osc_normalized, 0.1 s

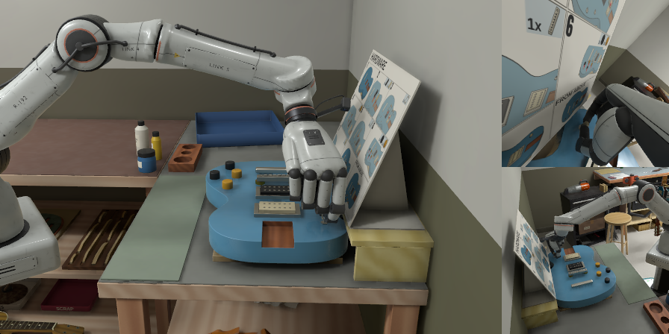R 605 -491 70, -1 -4 -100, -35 -94 4, 0, tips 25 52 154, 26 79 156, 9 64 89, -14 61 79, -31 59 72. Base. Camera -5 -1145 512, 52 78 -35, 83 -56 0

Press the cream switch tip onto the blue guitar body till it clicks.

[0.000, 0.000, 0.000, 0.000, 0.000, 0.000, 0.99, 0.000, 0.000, 0.000, 0.000, 0.000, 0.000, 0.000, 0.000, 0.000, 0.000, 0.000, 0.000, 0.000, 0.000, 0.000, 0.000, 0.000, 0.000]
